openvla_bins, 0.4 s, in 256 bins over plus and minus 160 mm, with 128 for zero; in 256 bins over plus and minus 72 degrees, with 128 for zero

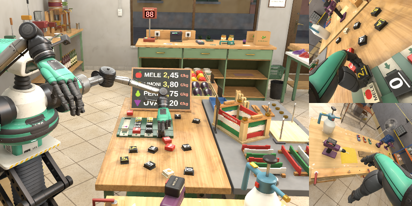R -254 6 875, -2 94 35, 82 21 -54, 96, tips 15 -12 123, 21 106 124, 4 106 125, -13 107 122, -28 104 102. L 38 164 1688, 4 94 34, 0 -34 94, 35, tips 15 -23 124, 23 -72 126, 6 -73 124, -10 -42 56, -22 -41 51. Base. Camera 775, 2 -94 -35

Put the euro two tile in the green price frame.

128 128 128 128 128 128 255 128 128 128 128 128 128 128 128 128 128 128 128 128 128 128 125 131 131 128 125 135 52 128 130 129 128 126 128 128 127 128 128 128 128 128 128 128 128 128 128
